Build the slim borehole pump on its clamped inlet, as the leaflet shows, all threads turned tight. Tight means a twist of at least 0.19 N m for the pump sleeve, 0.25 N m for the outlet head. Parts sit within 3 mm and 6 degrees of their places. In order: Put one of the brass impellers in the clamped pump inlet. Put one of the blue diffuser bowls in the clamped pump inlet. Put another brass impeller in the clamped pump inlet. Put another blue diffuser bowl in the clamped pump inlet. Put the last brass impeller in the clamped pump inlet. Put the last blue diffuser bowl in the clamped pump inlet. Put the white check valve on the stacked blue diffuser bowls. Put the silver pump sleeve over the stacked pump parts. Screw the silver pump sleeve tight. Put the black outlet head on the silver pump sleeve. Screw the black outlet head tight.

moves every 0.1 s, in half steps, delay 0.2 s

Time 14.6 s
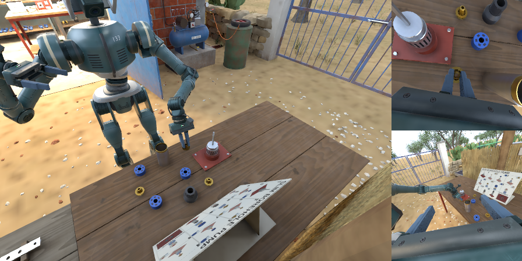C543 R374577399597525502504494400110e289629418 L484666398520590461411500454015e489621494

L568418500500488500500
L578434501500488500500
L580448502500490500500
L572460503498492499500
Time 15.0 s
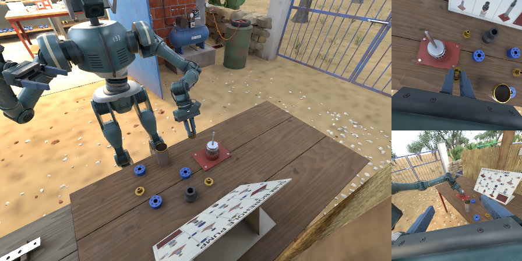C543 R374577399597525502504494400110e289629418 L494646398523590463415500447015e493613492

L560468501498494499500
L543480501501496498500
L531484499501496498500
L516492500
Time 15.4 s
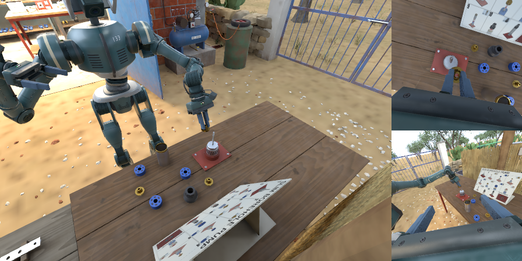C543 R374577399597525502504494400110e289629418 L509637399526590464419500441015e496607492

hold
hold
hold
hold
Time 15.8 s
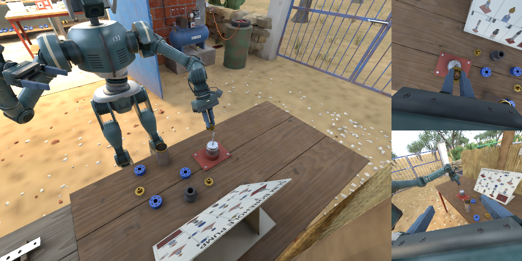C543 R374577399597525502504494400110e289629418 L514634399527590465420501440015e496605491

L507504491
L516506480
L519506476
L515506481
L507508491
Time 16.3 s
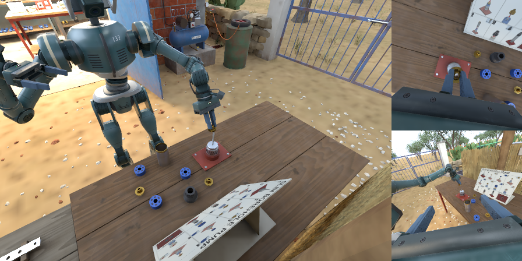C543 R374577399597525502504494400110e289629418 L516635396527590465420501440015e496605489

L502510497
L502512501
L500512500
L500512500
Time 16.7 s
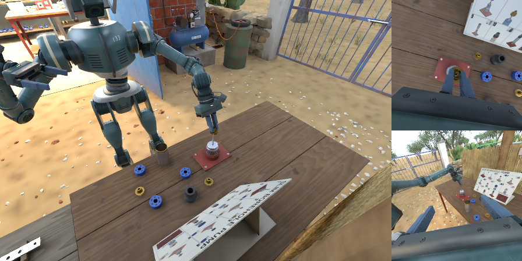C543 R374577399597525502504494400110e289629418 L517637394527590465420501440015e495605487

L500512500499502502500
hold
hold
hold
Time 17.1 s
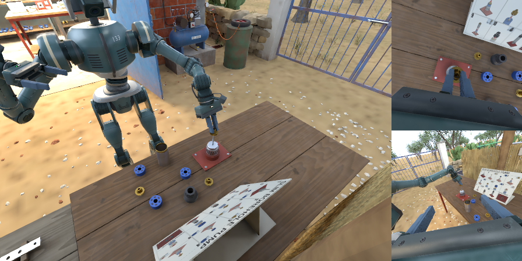C543 R373577399597525502504494400110e289629418 L517639394526590464419500441015e495605487

L500522500
L500536500
L500554500
L502570501
L502582501
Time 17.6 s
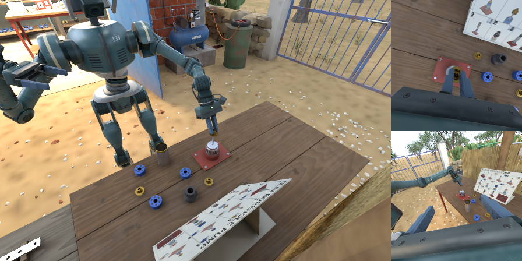C543 R373577399597524502504493400110e289629418 L517640394526589464419500441015e494606488

L502588501
L502584501
L502566501
L502550501
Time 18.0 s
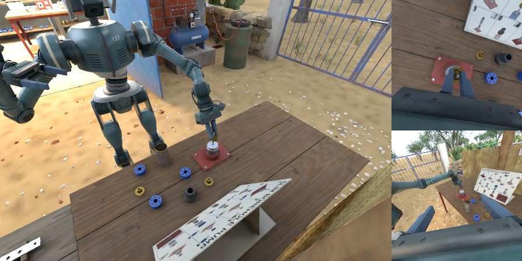C543 R373577399597524502504493400110e289629418 L517649394527589463419499441015e493610489

hold
L502534501504498501500
hold
hold
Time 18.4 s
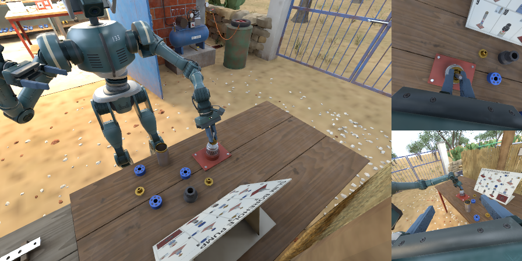C543 R373577399597524502504493400110e289629418 L517653394527589463419499441015e493611489

L502540501
L502548501
L502550501
L502546501
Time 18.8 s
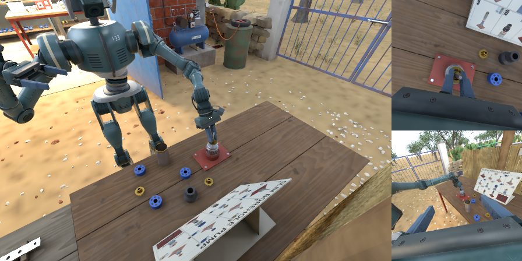C543 R373577399597524502504493400110e289629418 L517654394527589463420500440015e493612489

L502544501
L502542501
hold
hold
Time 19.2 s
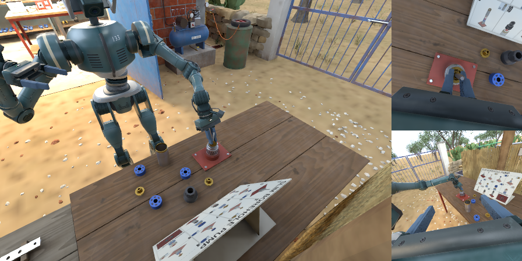C543 R373577399597524502504493400110e289629418 L517657394527589463420500440015e492613489

hold
L502534501
L502536501
L502536501
L502538501
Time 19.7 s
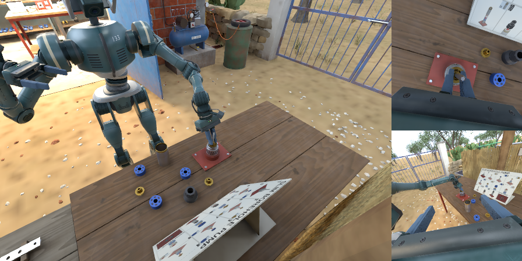C543 R373577399597524502504493400110e289629418 L517658394527589463420500440015e492613489

hold
L502540501
L502542501
hold
hold
L502544501
L502546501
L502548501
L502550501
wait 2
L502526501
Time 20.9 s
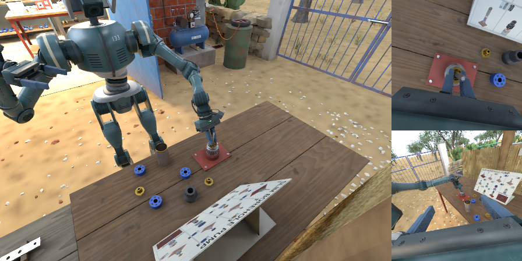C543 R373577399597524502504493400110e289629418 L517658394528589463420500440015e492613489

L502506501505500504519
L502500501
hold
hold
hold
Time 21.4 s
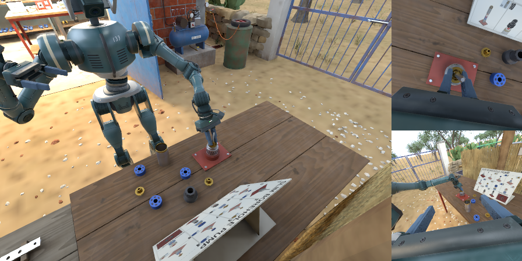C543 R374577398597525502504494400110e289629418 L517658394527590464420500440025e492613489

hold
L498498499
hold
hold
hold
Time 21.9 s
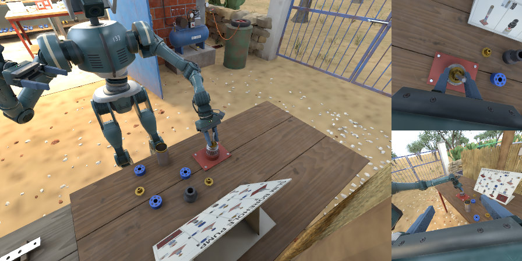C543 R374577399597525502504494400110e289629418 L517658394526590465420500440034e492613489

L488492516500502500514
L472482532500504500538
L452474541500504500500
L433470536500506500524
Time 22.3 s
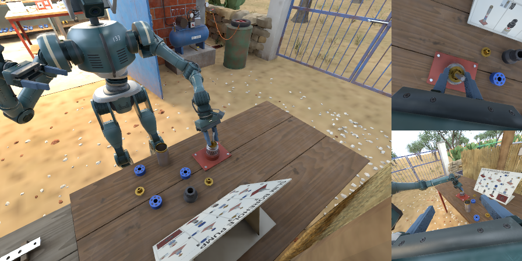C543 R374577398597525502504494400110e289629418 L516657395526590464420500441040e493613490

L416474510500506500500
L404482483500506500508
L398488465500506500500
L400488459500506500500
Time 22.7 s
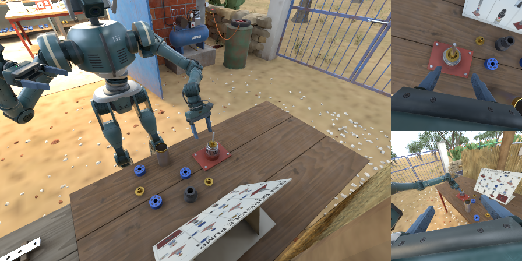C543 R374577399597525502504494400110e289629418 L503651401525589463417500444073e495613497

L398488458500506500500
L399488456500506500500
L399490456500506500500
L401490458500504500503
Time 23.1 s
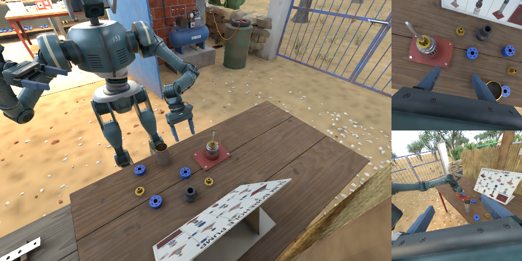C543 R374577399597525502504494400110e289629418 L482648394524589461415500447075e489615486

L401488458500504500500e447504438
L399488456500506500504
L401490458499506502500
L401494458499506502500e452476444
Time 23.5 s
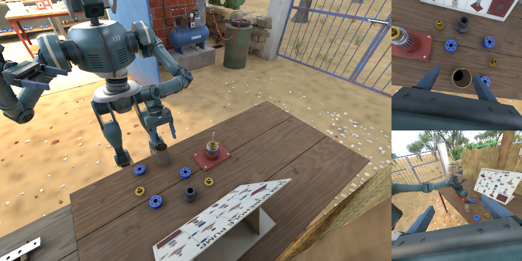C543 R374577399597525502504494400110e289629418 L460646385523589461413500450078e479616473

L406516461500508500500e452480452
L416538464498508499500
L440564473497506500500
L466576486499506502500e478512495
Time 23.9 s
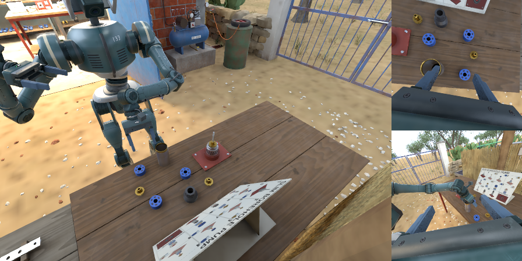C543 R374577399597525502504494400110e289629418 L439645376521589459411500454080e468613461

L487576494500506500500e495510503
L498564499
L499550502
L500532500499502502500
